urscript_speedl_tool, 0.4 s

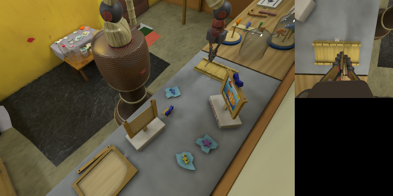R 303 673 786, 0 100 0, -77 0 64, 1. Base. Camera 1577, -11 79 61, 99 13 0

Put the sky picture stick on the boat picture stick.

speedl(in_tool([0.131, 0.015, -0.068, 0.00, 0.00, -0.71]), a=5)
rq_move(255)
set_base([0.000, 0.000, 0.000])
